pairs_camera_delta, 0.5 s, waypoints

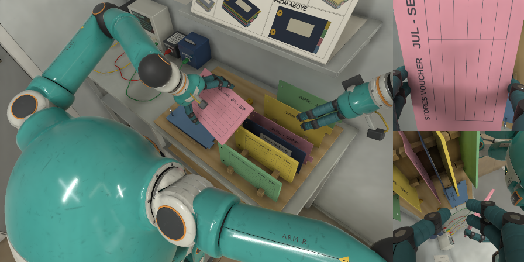R 260 -31 581, -47 25 85, -77 35 -53, 20, tips 0 -19 146, 12 18 147, -12 18 147. L 43 -83 734, 57 20 79, -63 73 27, 126, tips 0 73 146, 12 -71 146, -12 -70 147. Base. Camera 786, -16 -57 -81

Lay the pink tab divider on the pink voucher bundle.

R: position x=+48 y=+13 z=+41 rotation rx=+6.4 ry=+8.8 rz=-15.1 grip=+1 thumb thumb_x=+0 thumb_y=+0 thumb_z=+0 index index_x=+0 index_y=+0 index_z=+0 middle middle_x=+0 middle_y=+0 middle_z=+0 | L: position x=-51 y=-25 z=+103 rotation rx=-12.3 ry=-16.3 rz=+4.8 grip=-15 thumb thumb_x=+0 thumb_y=-20 thumb_z=+5 index index_x=+0 index_y=+18 index_z=+5 middle middle_x=+0 middle_y=+16 middle_z=+4
